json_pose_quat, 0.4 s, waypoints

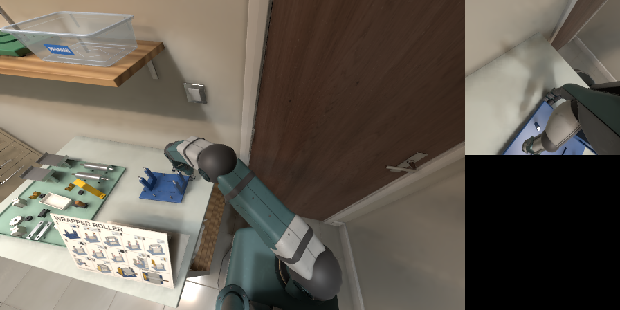R 378 560 48, -4 62 -79, 7 -78 -62, 86, tips 15 4 125, 22 105 122, 5 106 123. Base. Camera 13 181 804, 59 13 -80, 21 -98 0
{"arm": {"position": [0.378, 0.560, 0.048], "rotation": [0.327, -0.944, -0.043, 0.009], "gripper": 0.086, "thumb": [0.015, 0.004, 0.125], "index": [0.022, 0.105, 0.122], "middle": [0.005, 0.106, 0.123]}, "base": [0.000, 0.000, 0.000]}

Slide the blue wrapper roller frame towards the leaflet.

{"arm": {"position": [0.372, 0.604, 0.044], "rotation": [0.356, -0.932, -0.073, -0.001], "gripper": 0.042, "index": [0.020, 0.059, 0.122], "middle": [0.004, 0.061, 0.120]}, "base": [0.000, 0.000, 0.001]}
